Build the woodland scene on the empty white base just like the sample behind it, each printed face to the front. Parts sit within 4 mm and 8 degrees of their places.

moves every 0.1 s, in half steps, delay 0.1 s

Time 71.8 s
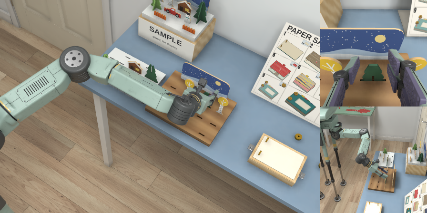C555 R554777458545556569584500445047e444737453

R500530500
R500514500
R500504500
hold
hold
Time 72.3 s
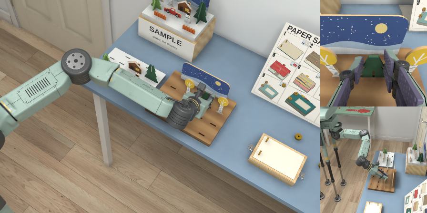C555 R554783458545556569584500445033e445740453

R500502500500500500494
R500498500
R498484500
R498466500500502502500
R498444500500514502500
R500428502500526500500
R497416504500534500500
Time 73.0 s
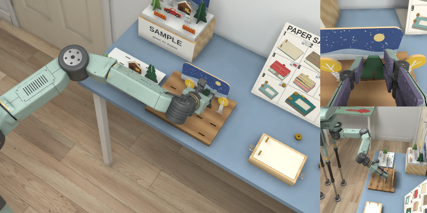C555 R554775458549556566580501440033e443737454

R493412505500538500500
R488408508498540500500
R482410511498540500500
R475414515500540498500
R466418520500540498500
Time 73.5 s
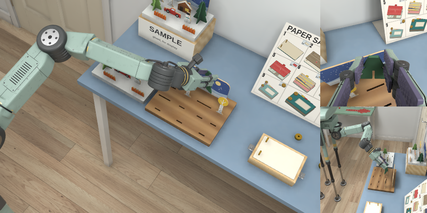C555 R551752460569556546555500417033e427727465

R456426528500540500500
R449436533500540500500
R439450541500540500500
R432464544498538500500
R428478547498538500500
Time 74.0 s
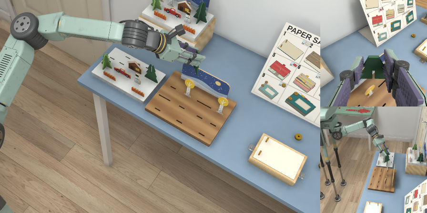C555 R537735468581556519522500403033e406725476

R426488547498540500500
R425498549500540500500
R423504548500540502500
R426516547500538502500
R428530545498540502500
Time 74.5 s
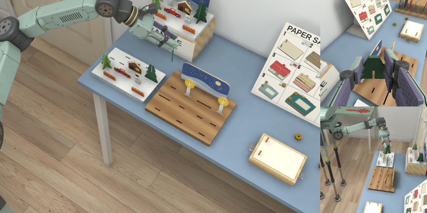C555 R519732479583555492491500400033e388738485

R435550540498540502500
R447568532500540502500
R463580521500540502500
R477584512500536502500
R489572504500526502500
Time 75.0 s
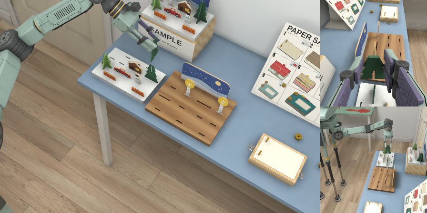C555 R504744488576555464457500410033e383755487

R496550499500516502500
R500526500
R500512500
R500504500
hold
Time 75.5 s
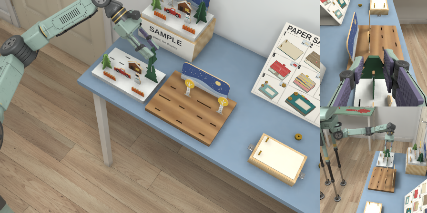C555 R503756489569555454445499416033e385762486

hold
R500502498502500500500
R500506498504500503500
R500512500
R500518500
R500530500
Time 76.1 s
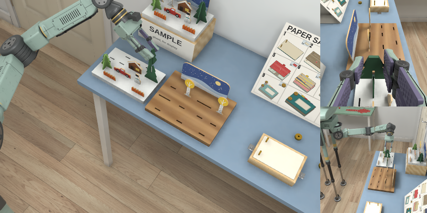C555 R503757488569557455445500416033e385762486

R500538500
R500542500
R500540500
R500532500
R500528500
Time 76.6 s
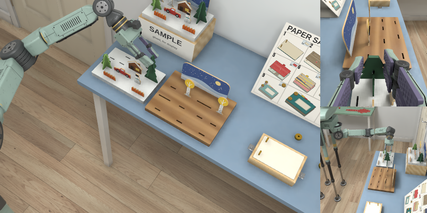C555 R503767488569557455445500416033e383768486

R500534500
R500542500
R500542500
R500538500
R500524500
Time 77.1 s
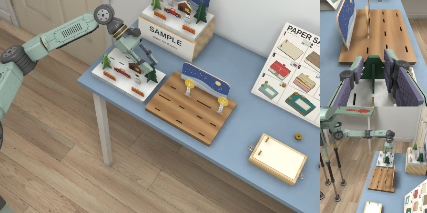C555 R503776488569557455445500416033e382773485

R500514500
R500506500
hold
hold
R500502500500500500513
hold
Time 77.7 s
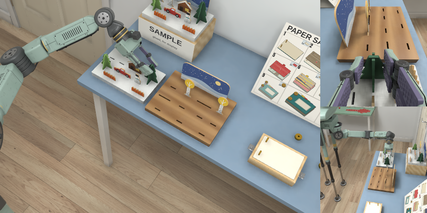C555 R503779488569557455445500416033e382775485

hold
hold
hold
hold
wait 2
R500480500
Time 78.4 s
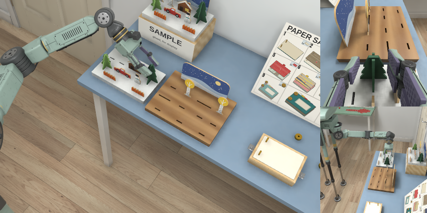C555 R503780488569557455445500416047e382775485

R502458498
R516434493
R532422482500500498500
R557432466498500498500
R580450454
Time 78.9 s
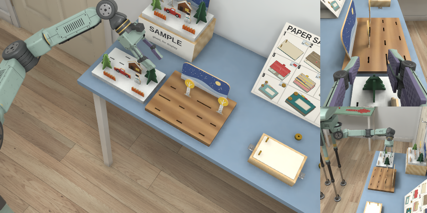C555 R507766486569556455445500416047e385768486

R594476447498500498500
R596494445498500498469
R599502444
R598504446499498496500
R598504446
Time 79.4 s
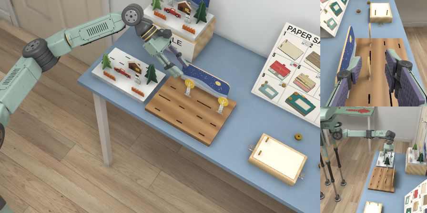C555 R532761472569555453445499417036e405761482

R596506445499498496500
R599506444
R598506446498498498500
R596506447
R587508452498498498500
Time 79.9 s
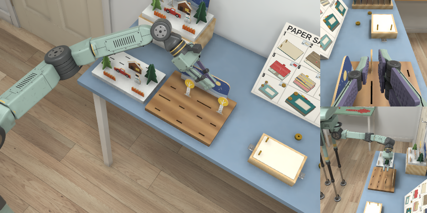C555 R557762457571553453445499416016e427757472

R559516467
R536524481
R515520497500498498500
R506508501500500498500
hold
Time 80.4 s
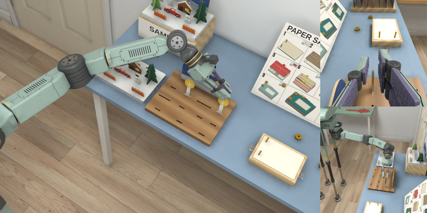C555 R569766451572551453446499416016e439756462

hold
R500520498
R500540498
R500552500
R500546500500500500484
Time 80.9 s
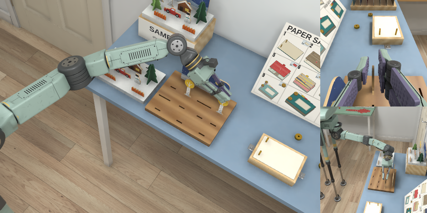C555 R569771451572551453445500416016e438759462

R498532500
R500518500
hold
hold
hold
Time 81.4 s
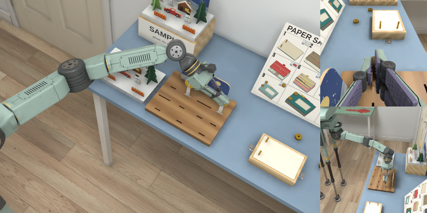C555 R569777451572551453445500416004e438763462

R500484502
R498462502
R495432503
R489414506
R475402515
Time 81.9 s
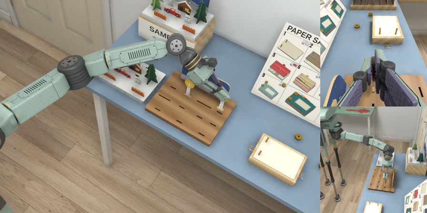C555 R568767451572551453445500416003e438759462

R458404527
R440418537
R424436544
R410456552e431500550
R405472557e423512548
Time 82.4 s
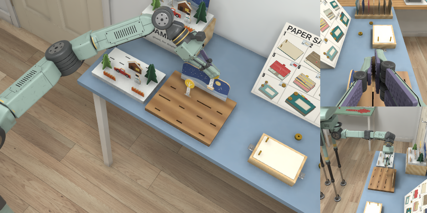C555 R553746460572552454446500416003e429748469

R405488557e422518544
R403496559e421522540
R403500557
R403500557
R401498558
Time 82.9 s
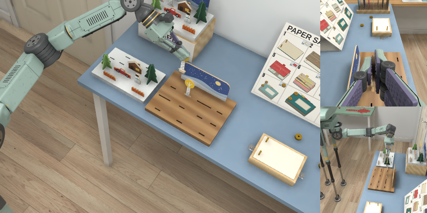C555 R528743475572551454446500416003e409753481

R401498560
R401498560
R403500559
R403504559
R403508557
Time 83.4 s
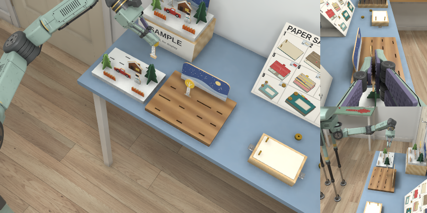C555 R502742490572551453446500416003e389757486

R406522555
R408538555
R421562548
R435580538
R459594525
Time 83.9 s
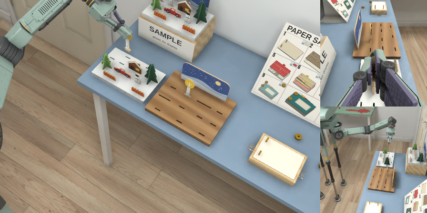C555 R479752504572551453446500416003e373764487

R472598517
R488580508
R495554503
R500528500
R500512500
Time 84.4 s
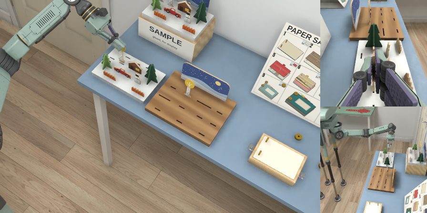C555 R474772507572551453445500416003e367777484

hold
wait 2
R500502500
R500504500
R500508500
R500510500
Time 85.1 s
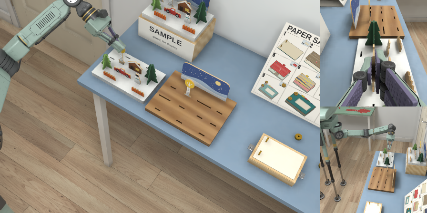C555 R474773507572551453445500416003e366778484

R500512500
R500516500
R500514500
R500510500
R500506500
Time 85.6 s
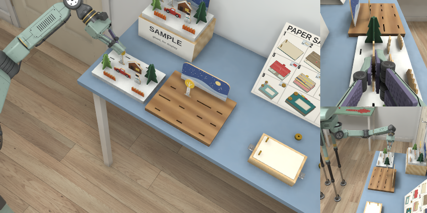C555 R474776507572551453445500416003e366780483

hold
hold
R500502500500500500510
R500502500500500500503
hold
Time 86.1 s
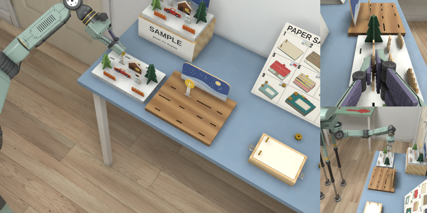C555 R474776507572551453445500416008e366780483

hold
hold
hold
R500482500
R502462498
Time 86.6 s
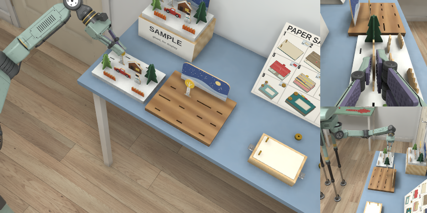C555 R474776507572551453445500416008e366780483

R509436494500500502500
R521420488
R541416477
R561428467
R578450456502500500500
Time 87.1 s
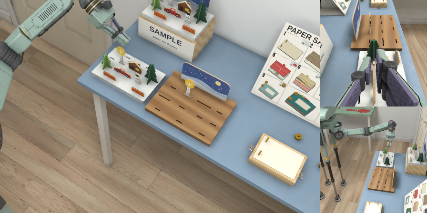C555 R480758504571552453445499416008e371770486

R587468450502500500508
R594484445
R596496447
R593500449
R596500445
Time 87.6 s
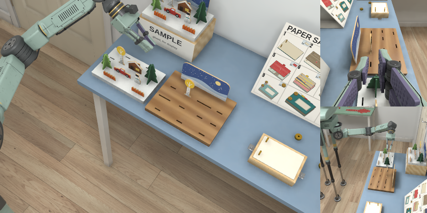C555 R504752490571553453445500417016e386762486

R596502445502498500500
R596502445
R594506445
R592514449
R575536460502498500500
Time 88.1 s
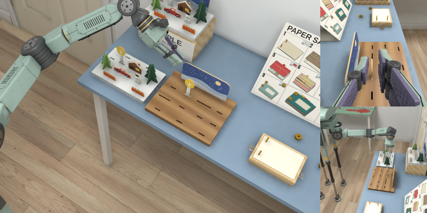C555 R529753476570554454445500416016e405758482

R559556467
R534562482
R513550494
R502528500500500500500
hold
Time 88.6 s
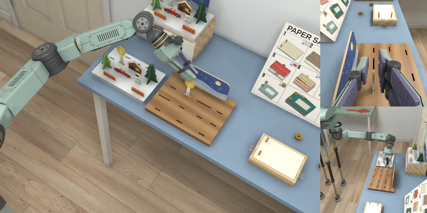C555 R539765470571554454446500416016e413762479

hold
hold
R500520500
R500538500
R500550500
R500546502498500500484
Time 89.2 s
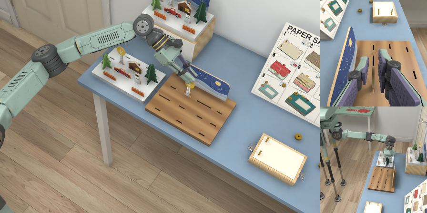C555 R539770470570555454445500416016e413765479

R500532502
R500518502
hold
hold
R500502500
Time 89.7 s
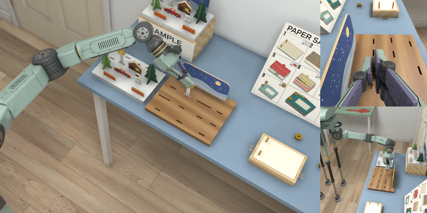C555 R539777470570554454445499416004e412769478

hold
hold
R500486500502500500500
R498464500
R496434501
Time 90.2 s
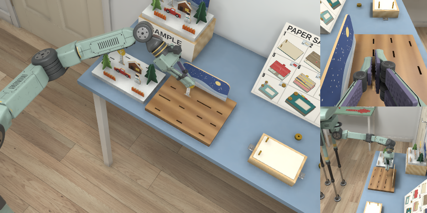C555 R539776470570554454446500416003e412769479

R491416504
R477404514
R461404521
R443410534
R431426540
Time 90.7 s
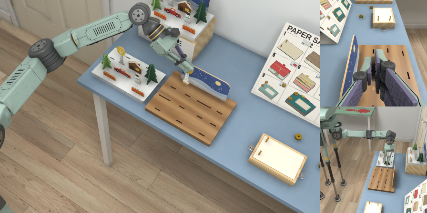C555 R536757472570555455446500416003e411757480

R419444547
R413462550
R408474553
R406484555
R401488558e443514511
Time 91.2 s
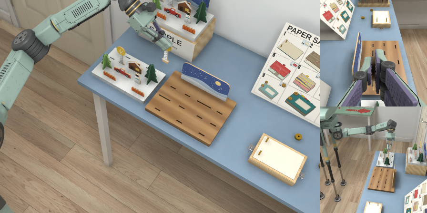C555 R514741485571554455446500416003e396752485

R403490557e445510510
R403490557
R406490555
R404502555
R405510557
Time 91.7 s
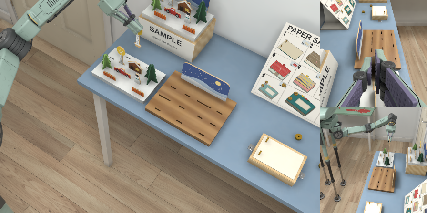C555 R488738500571554455446500416003e381754487

R413530550
R421554548
R442580536
R463598521
R482606511
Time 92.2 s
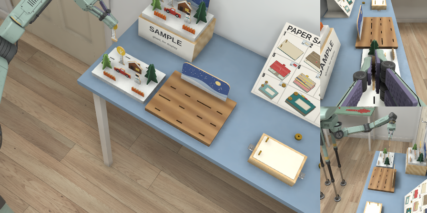C555 R467748512571554454446500416003e367761486

R493602505
R500578500
R500554500500500500500
R498528500
hold
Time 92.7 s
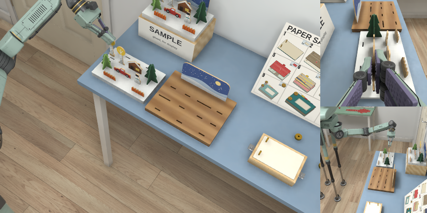C555 R464771514571554454445500416003e363775484

R500500500
hold
hold
R500502500
R500506498498500500500
R502508498
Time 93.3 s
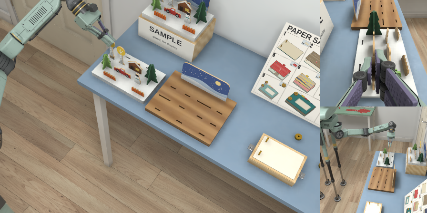C555 R464772514571554454445500416003e363776483

R502510500
R500512500
R500518500
R500514500
R500510500
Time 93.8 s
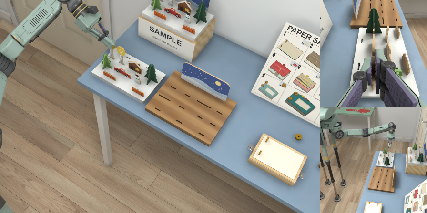C555 R464775514571553454445500416003e363778483

hold
hold
R500504500500500502510
R500504500500500502503
hold
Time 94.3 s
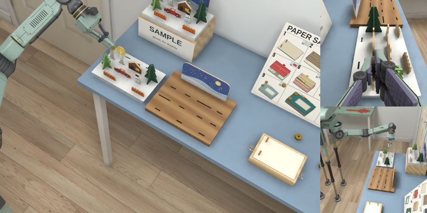C555 R464776514571553454445500416003e363779483

hold
R500498500
hold
hold
hold
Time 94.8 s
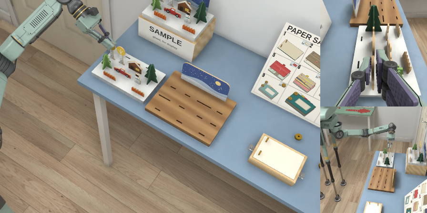C555 R464776514570554454445499416008e363779483

hold
R500476500500500498500
R502448498
R507420497
R515402495
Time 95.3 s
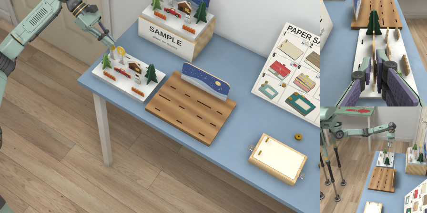C555 R464772514571553454445500416008e363776483

R529398489
R544402482500500498500
R564416474
R579434469
R593458463
